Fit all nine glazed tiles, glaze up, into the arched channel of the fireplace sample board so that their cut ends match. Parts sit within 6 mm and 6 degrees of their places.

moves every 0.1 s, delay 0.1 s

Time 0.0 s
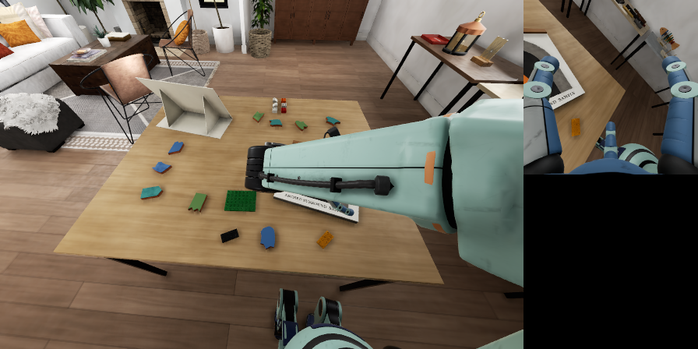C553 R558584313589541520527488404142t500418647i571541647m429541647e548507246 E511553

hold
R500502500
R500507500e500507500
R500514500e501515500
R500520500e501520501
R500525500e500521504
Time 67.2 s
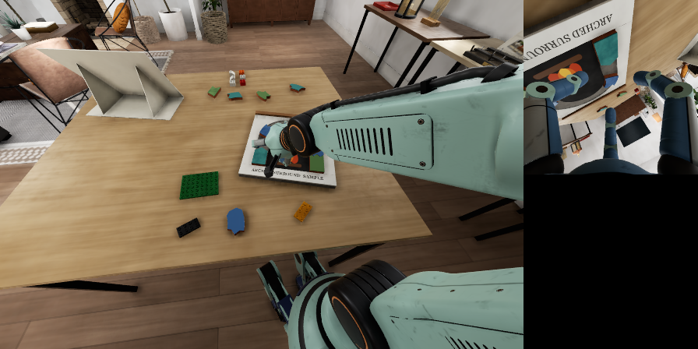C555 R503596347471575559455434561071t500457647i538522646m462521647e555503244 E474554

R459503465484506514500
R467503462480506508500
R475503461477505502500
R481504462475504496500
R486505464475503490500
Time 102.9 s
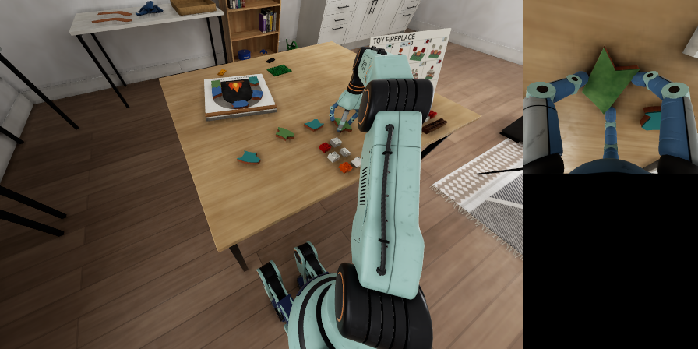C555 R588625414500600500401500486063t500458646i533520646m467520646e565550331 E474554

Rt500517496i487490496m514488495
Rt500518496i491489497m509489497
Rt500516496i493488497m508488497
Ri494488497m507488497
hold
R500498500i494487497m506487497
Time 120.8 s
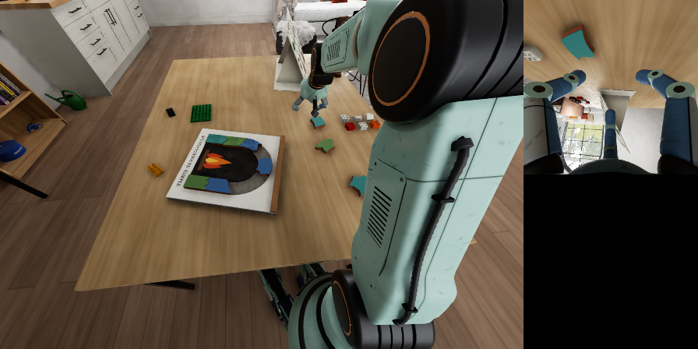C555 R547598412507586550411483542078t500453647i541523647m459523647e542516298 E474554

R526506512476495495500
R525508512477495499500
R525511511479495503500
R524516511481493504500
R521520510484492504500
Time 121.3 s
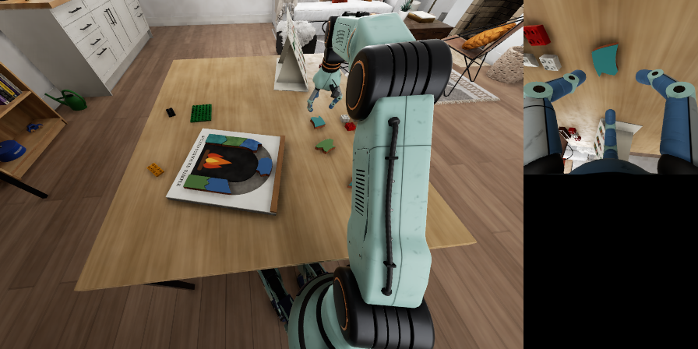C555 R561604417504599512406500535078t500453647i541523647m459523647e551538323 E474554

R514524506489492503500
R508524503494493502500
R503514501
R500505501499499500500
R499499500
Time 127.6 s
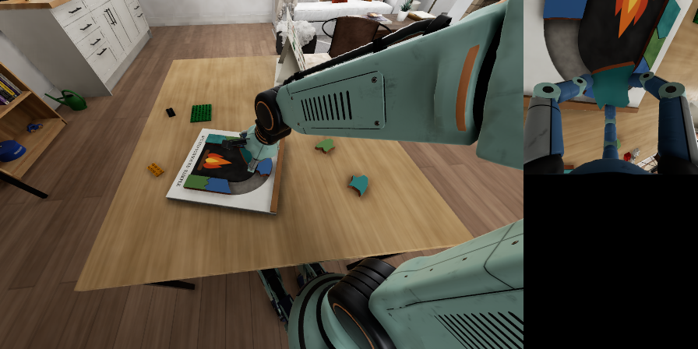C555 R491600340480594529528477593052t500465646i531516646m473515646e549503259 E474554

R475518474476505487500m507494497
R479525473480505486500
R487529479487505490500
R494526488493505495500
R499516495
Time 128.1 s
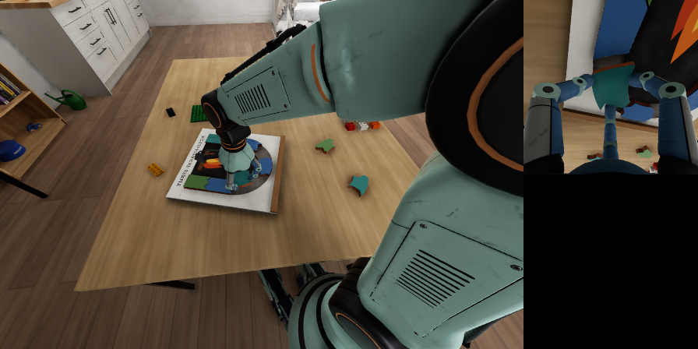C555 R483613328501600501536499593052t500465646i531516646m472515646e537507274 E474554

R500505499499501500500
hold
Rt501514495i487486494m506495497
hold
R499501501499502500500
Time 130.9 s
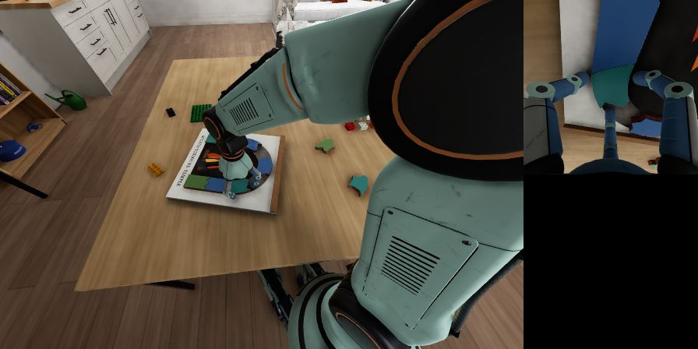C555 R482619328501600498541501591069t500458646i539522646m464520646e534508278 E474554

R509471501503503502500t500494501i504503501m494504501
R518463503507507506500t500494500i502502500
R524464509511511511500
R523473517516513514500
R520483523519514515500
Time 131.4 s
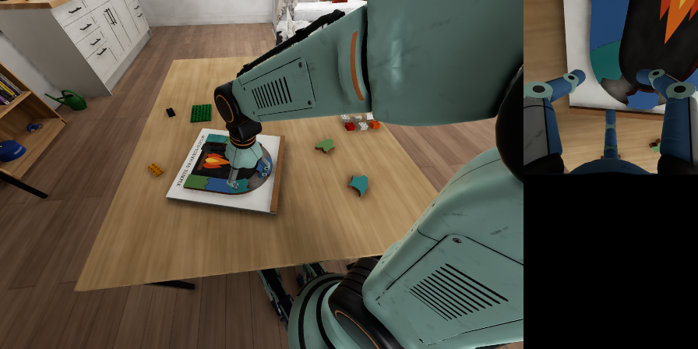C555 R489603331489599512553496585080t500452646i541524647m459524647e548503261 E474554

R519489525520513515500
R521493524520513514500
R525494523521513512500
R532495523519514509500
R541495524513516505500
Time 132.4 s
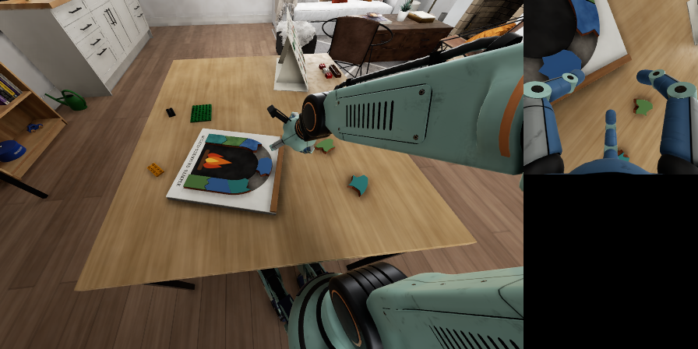C555 R528595357493587549591485539080t500452646i541524646m458524647e546503249 E474554

R540500508479517497500
R546501505484519498500
R552502502490521499500
R555502497495522499500
R555503492497522500500
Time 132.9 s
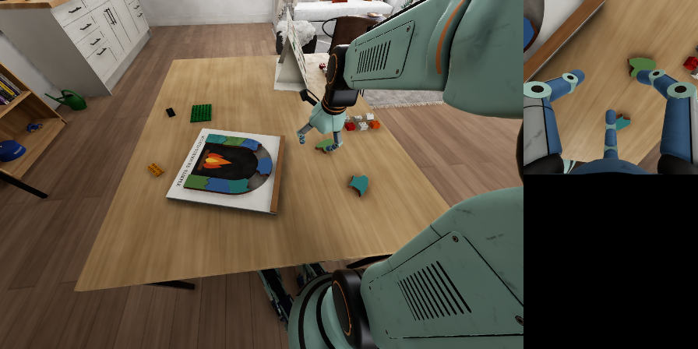C555 R551596358506596527599490511080t500452646i541524646m458524647e541504261 E474554

R552505486495522502500
R547506480492523504500
R541508474490524507500
R536510467489525509500
R531515464490523508500
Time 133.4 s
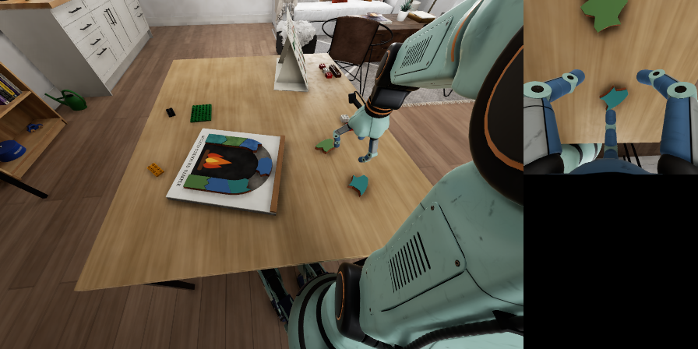C555 R578599346505599509594499465080t500452646i541524646m458524647e540505267 E474554

R527523464492520506500
R520527471494515503500
R511527483496509501500
R504520493
R501510498
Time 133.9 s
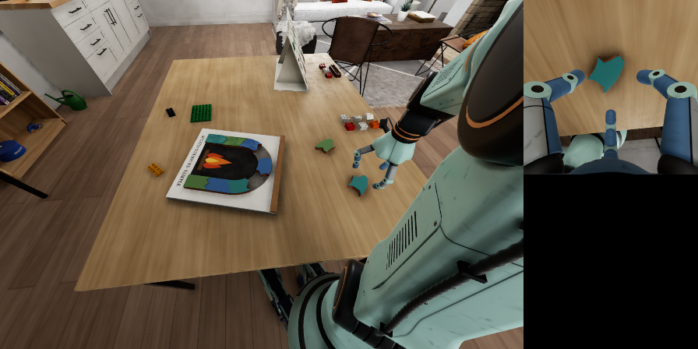C555 R587611333500600500583500444080t500452646i541524646m458524647e543506272 E474554

hold
hold
R498503499
R497507498
R496511498
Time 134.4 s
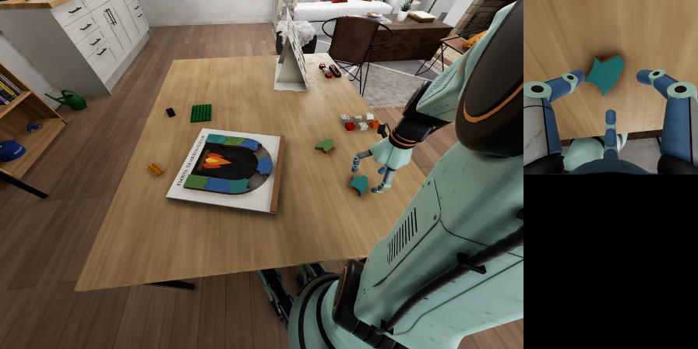C555 R587614333500600500583500444080t500452646i541524646m458524647e543506272 E474554

R496515499
R497518499
R499519499
R500516500
R500510501501500500500
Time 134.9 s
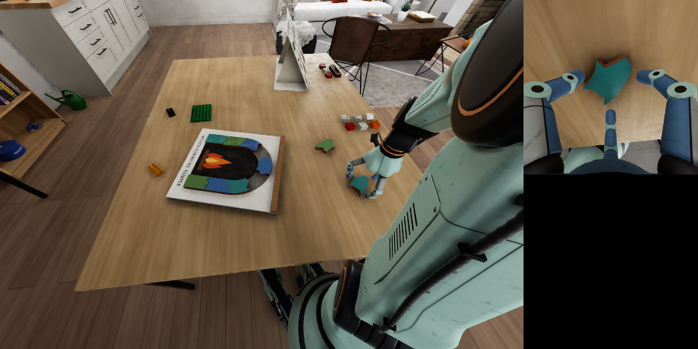C555 R585622332500600499583500444080t500452646i541524646m458524647e546507277 E474554

R500505500
hold
hold
Rt500505500i496497500m504497500
hold
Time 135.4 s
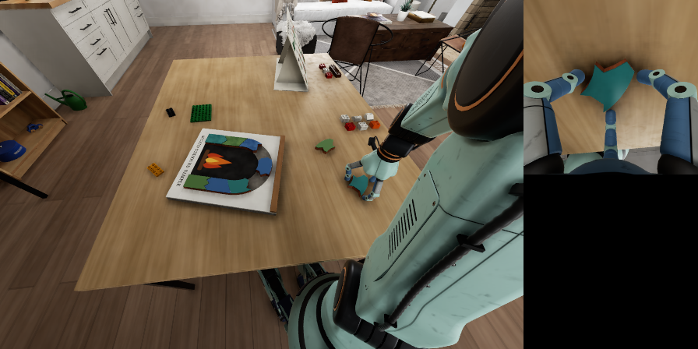C555 R586624332500600500583500444079t500453646i541524646m459524647e546507277 E474554

Rt500505500i496497500m504497500
Rt500505500i496497500m505498500
Rt500505500i496498500m505498500
Rt500505500i496498500m505498500
Rt500505500i496498500m505497500
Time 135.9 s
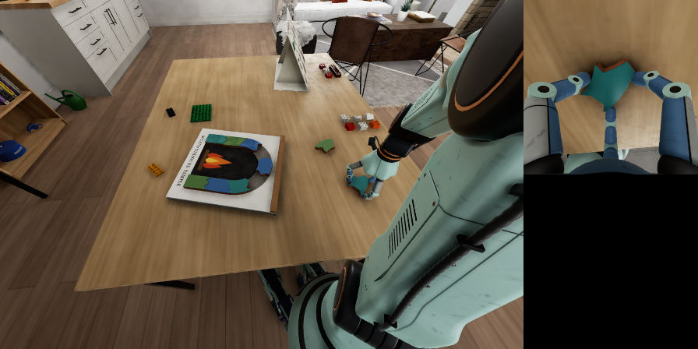C555 R586624332500600500583500444063t500461647i534520647m466520647e546507277 E474554

Rt500499500i496497500m501499500
Rt500503499i496497499m505497498
Rt500509498i490494497m511493496
Rt500515496i485491495m516490494
Rt500515496i485490495
Ri489491496m512490496
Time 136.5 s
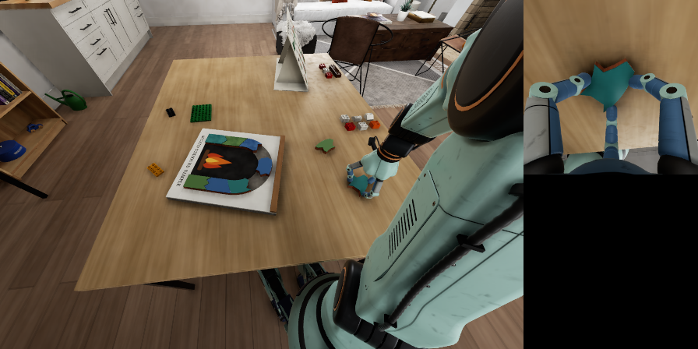C555 R586624332500600500583500444056t500461646i529518645m471519645e546507277 E474554

Ri490490496m511489496
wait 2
R499487501m510488497
R498473504501499501500i491489497
R493462513503496500500
R487456524505491497500
R480461534507485494500i491489496m509487495
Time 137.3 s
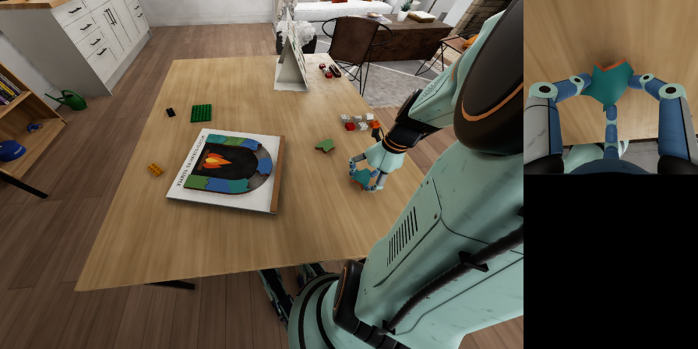C555 R583612336501600503586501448056t500461646i529518646m471518646e542505270 E474554

R474471538509481491500
R468480538511478490500
R463485533511477490500i492489496m509488496
R455489525508479494500
R446491518505481499500
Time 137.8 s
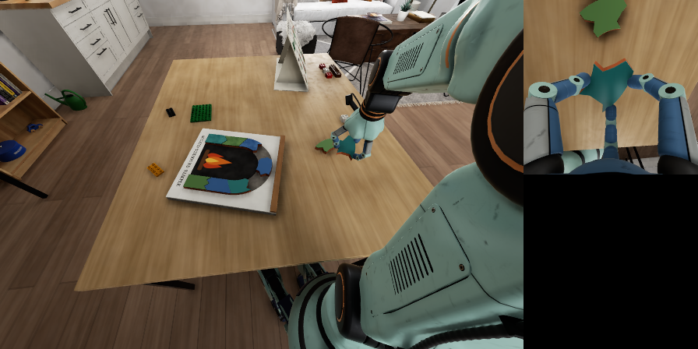C555 R567598356512597523598491483056t500460646i529517645m471517646e540504263 E474554

R441494510503482501500i493489497m508488497
R441496503504482502500
R449499498511483502500
R458502494518484503500
R462503493520487504500
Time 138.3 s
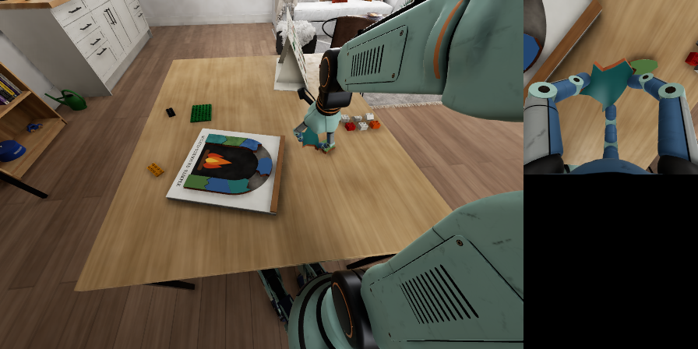C555 R537596359502592539599491515056t500460646i529517646m471517646e544503253 E474554

R464504496516489505500i494489497m507488496
R462506502500490503500
R461507508484492499500
R462510514475494497500
R466513515473495496500
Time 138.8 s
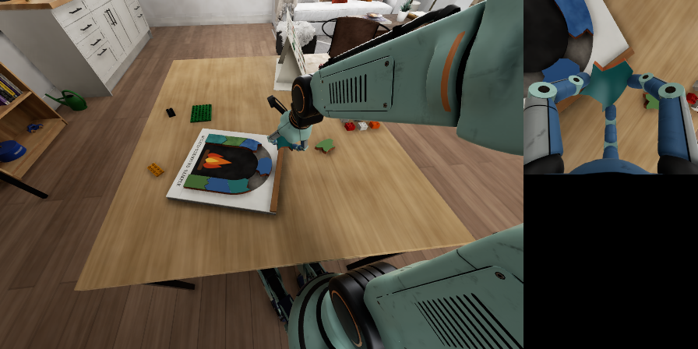C555 R516598360492592539594494532056t500460646i529517646m471517646e543504264 E474554

R468520515474495495500i495489497m506488497
R471528514478496494500
R480531510485497495500
R491527504493498498500
R497516500
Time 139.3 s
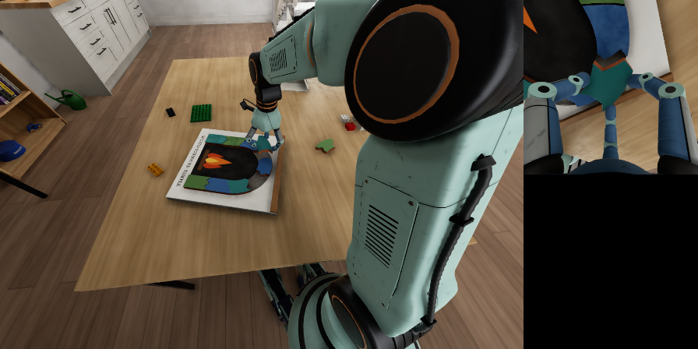C555 R502612365501600501591499540056t500460646i530516646m471517646e533515291 E474555

hold
R500500500
hold
R501500500
R503501500500499500500
R504502500
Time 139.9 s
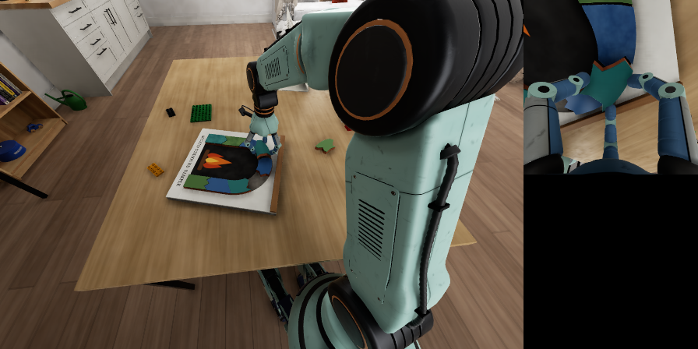C555 R502615365500600500591500541056t500460646i530516646m471517646e532515292 E474554

R503503500500499500500
R501503500
R500504500
R500505500
R500507500
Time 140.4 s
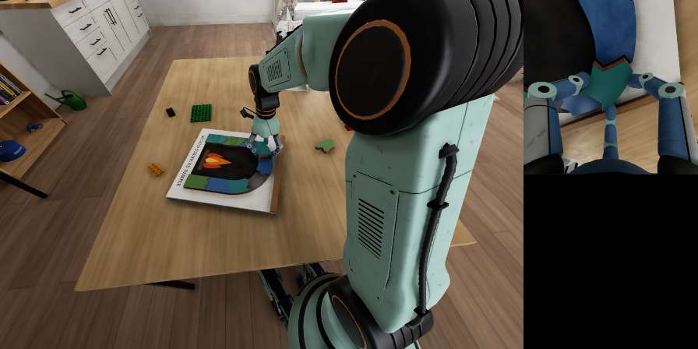C555 R503617365500600500591500542056t500460646i530516646m471517646e532515293 E474554

R500509500
R500510500
R500509500
R500507500
hold
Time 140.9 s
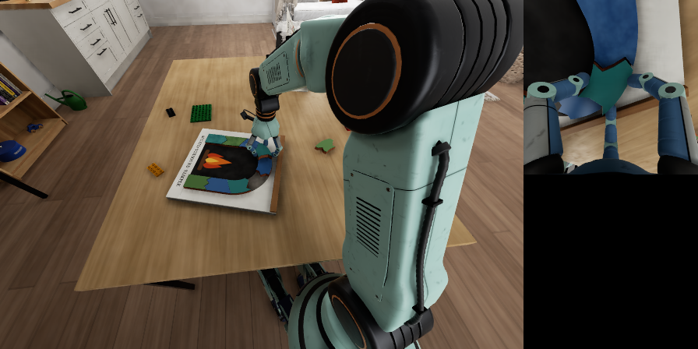C555 R502618366500600500591501542056t500460646i530517646m472517645e532516294 E474554

hold
R500504500
R500503499502500499500
R500503498508501500500
R500504498512501501500
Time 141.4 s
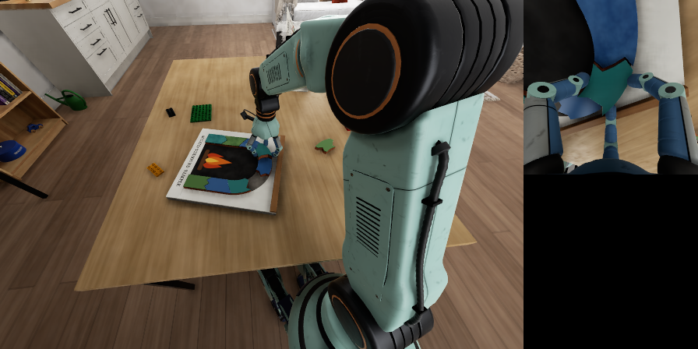C555 R503618366500600501591500542056t500460646i530517646m471517645e532515292 E474554

R500506498510500501500
R500507499
hold
hold
hold
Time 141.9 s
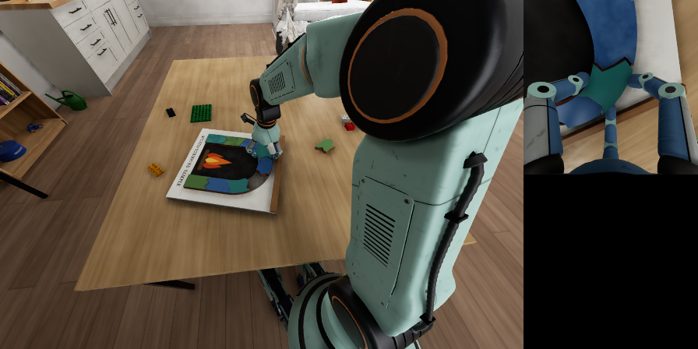C555 R502620365498599512591497541056t500459646i530516646m471516645e533513289 E474554

R500504500
R500502500500500500500
R499502501500499500500
hold
R500504501500499500500
R500506501
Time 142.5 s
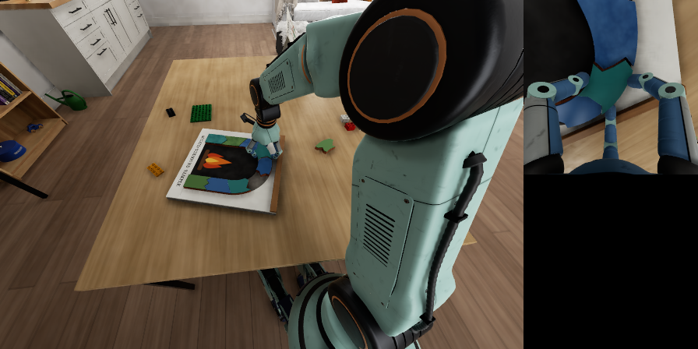C555 R502620365498599512590496542056t500459646i530516646m471516645e533513289 E474554

hold
R500505501
Ri495489497m505490498
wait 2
R500503501
R500501501
hold
R500501501500499501500
R500503501
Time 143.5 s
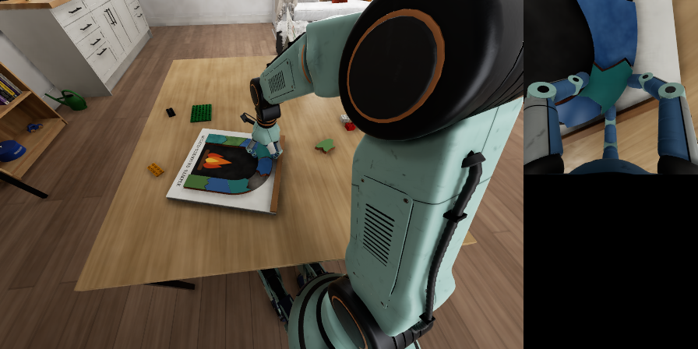C555 R502620366498599511590497543056t500459646i530516646m471516645e533513289 E474554

R500505501500500500500
hold
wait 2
R500503501t500509498i497495499m502495499
R500502501t500501500i499500500m501500500
Rt500498500i502501500m498501500
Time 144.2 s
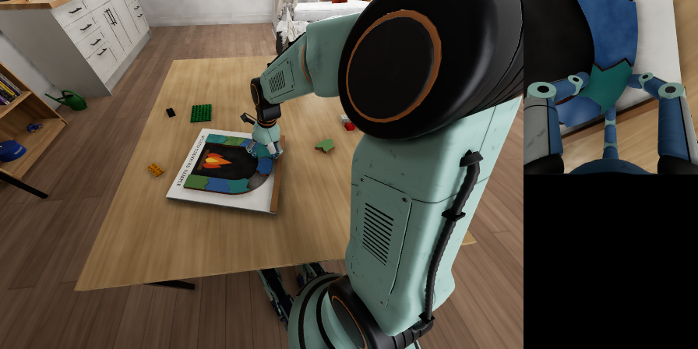C555 R503620366498599511590497543057t500459646i529517646m471516645e533513290 E474554

Rt500496500i504501500m496502500
R500502500t500494500i509504500m492505501
Rt500494500i509505500m490506501
Rt500494500i506504500m488507502
Ri502502501m487508503
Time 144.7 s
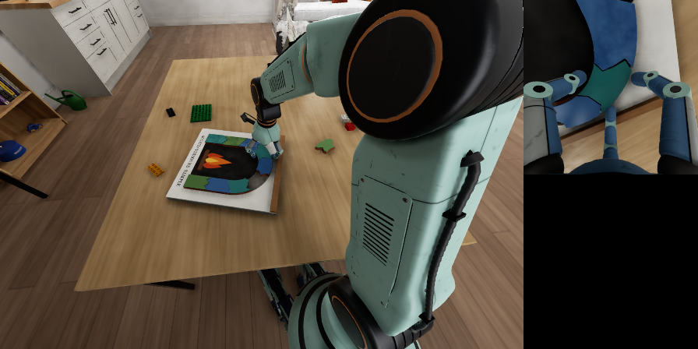C555 R502620366498599511590497543070t500452646i538521646m467519644e533513289 E474554

Rt500502501m487508503
Rt500504501m487508503
R501501500t500504500m487507502
R502492500m487507502
R504480500501500501500t500498500i503501500m486508501
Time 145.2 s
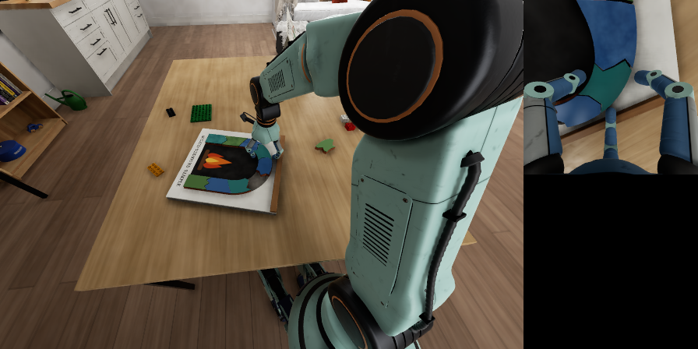C555 R502619366498599511590497543075t500454647i539522647m460523647e533513289 E474554

R513467502505502502500
R522461504511503503500t500498500m499502499
R530467505517503504500i501501500m507496499
R535477507522503504500m508495499
R537486508524504503500m506496500
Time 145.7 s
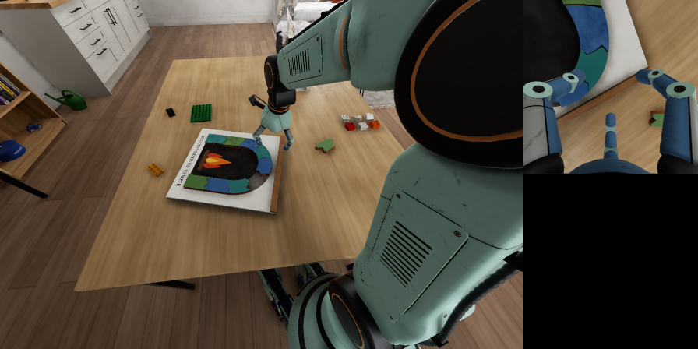C555 R513602368493595531592494538083t500452647i541524647m454527647e541506271 E474554

R538492508524504501500
R542495509521504499500
R546497510514505496500m501500500
R546499512500506494500
R541500513486507494500
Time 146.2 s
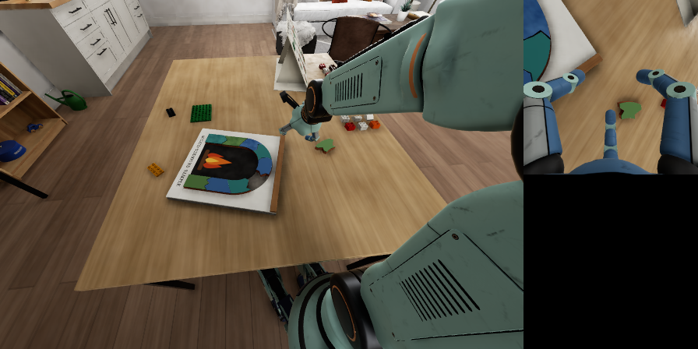C555 R536598374498579561595482527080t500452647i541524647m458524647e542504263 E474554

R537502513479507495500
R534504512477507496500
R532506510476509501500
R531509510477511505500
R530517510479510506500
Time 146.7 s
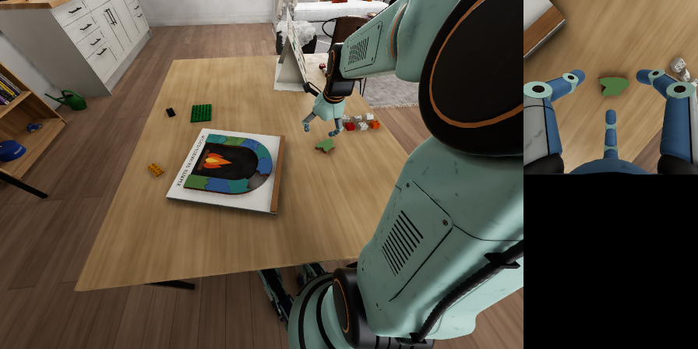C555 R555600380507597525597488520080t500452647i541524647m458524647e544510286 E474554

R528524509481508507500
R519527507487505505500
R509524503494502502500
R502514500
R501505500500500500500
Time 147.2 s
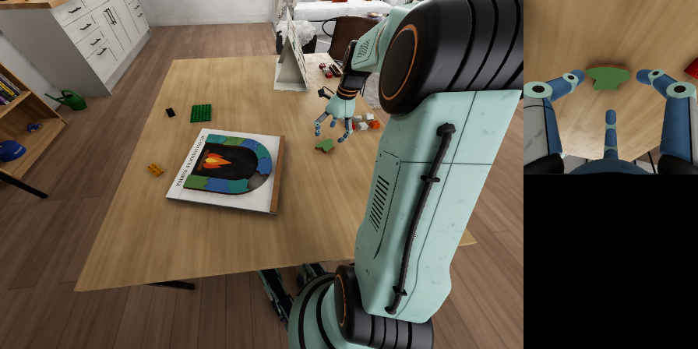C555 R565612382500600500599500511080t500452647i541524647m458524647e549519302 E474554

R500501500
hold
hold
R498503499
R495508498
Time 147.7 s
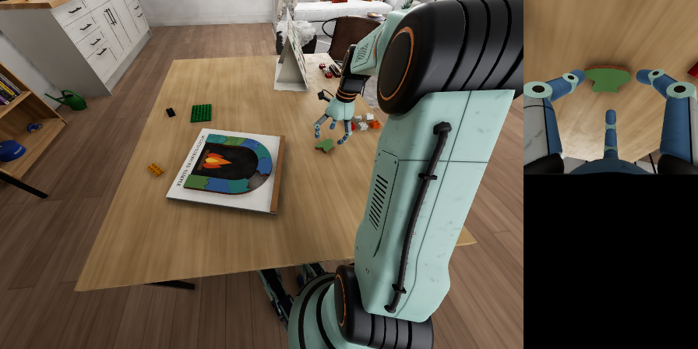C555 R565613382500600500599500511080t500452647i541524647m458524647e549519303 E474554

R494512498
R495514498
R498517498
R499519499
R500516500
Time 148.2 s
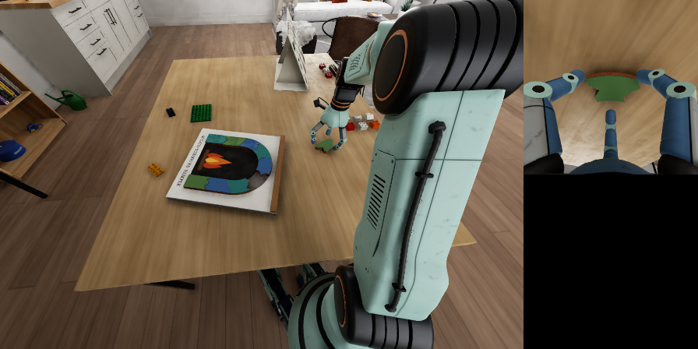C555 R563622381500600500599500511080t500452647i541524647m458524647e548520305 E474554

R500510500
R500505500
hold
hold
Rt500505500i496498500m504497500
hold
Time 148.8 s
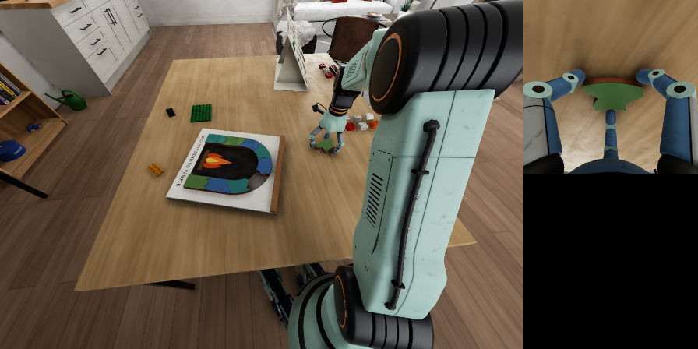C555 R563625381500600500599500511078t500453647i541524647m459524647e548521306 E474554

Rt500505500i496498500m504497500
Rt500505500i496497500m505498500
Rt500505500i496497500m505498500
Rt500505500i496497500m505498500
Rt500505500i495498500m501499500
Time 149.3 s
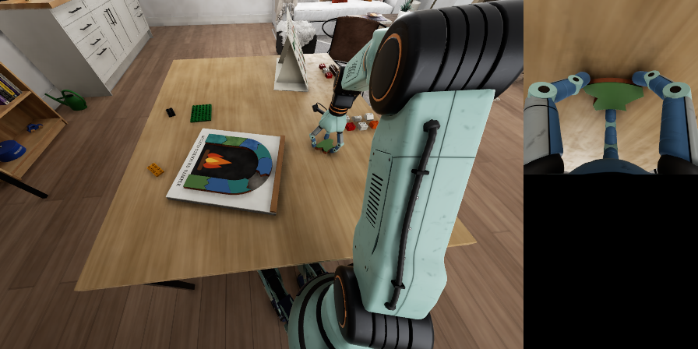C555 R563625381500600500599500511064t500461647i535520647m465521647e548521306 E474554

Rt500500499i495498500
Rt500501500i499500500m501499500
Rt500506499i494497498m509494498
Rt500512497i488493496m516491495
Rt500515496i484490494m520489493
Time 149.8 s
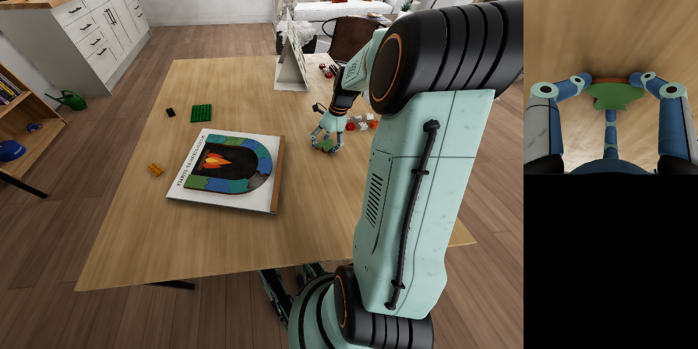C555 R563625381500600500599500511060t500463647i532518646m466520647e548521306 E474554

Ri484492495
Ri485495496m518487494
Rt500511497i485497496m517487494
Ri485498496
hold
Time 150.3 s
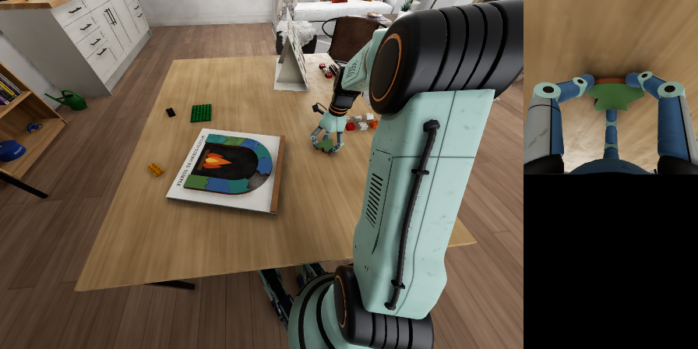C555 R563625381500600500599500511055t500466646i530515645m466520647e548521306 E474554

R500497500
R499487500500499500500
R498476499500496499500
R494467495504488498500
R490462492509481497500i485498496
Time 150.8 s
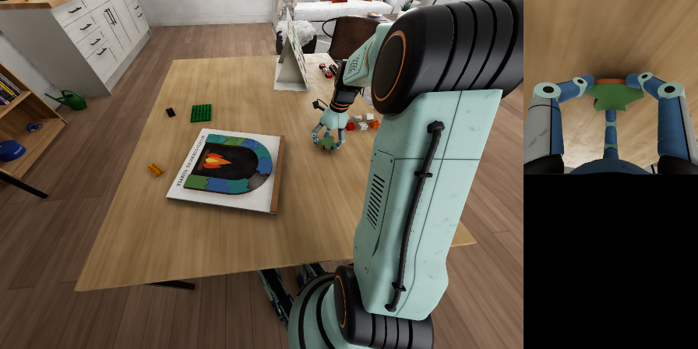C555 R562618381501600501599499516055t500466646i529515645m466520647e547517300 E474554

R487467489512477494500
R485475488514475492500
R483480487513473490500
R482484486511472489500i486499496
R481488485508472490500
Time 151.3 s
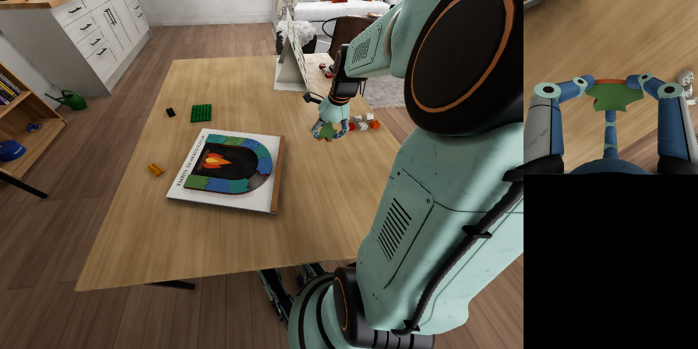C555 R555603375508596526580478556055t500466646i528516645m465520646e542507277 E474554

R479489484506471491500
R477491483505470491500
R477493482505471491500
R477494482507472492500
R477495483509472492500
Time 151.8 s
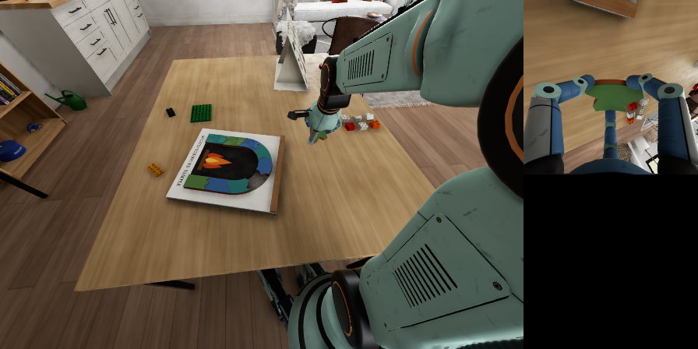C555 R542597366505589544529456585056t500466646i528517645m465520647e542503259 E474554

R478497484512473491500
R478499485514474491500
R477499486514475491500t499510497i487499497
R476499487512474490500
R473500488508473488500
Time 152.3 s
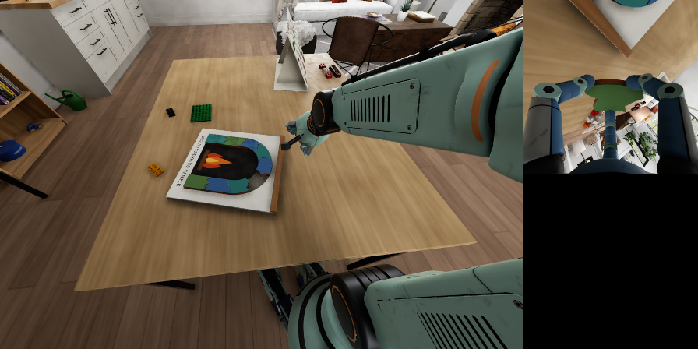C555 R530596359494577563483437576056t500466646i528517646m464520647e547503245 E474554

R473501490503474487500
R471502491500473486500
R471502491497473485500
R473502490493474485500
R474502490490475485500
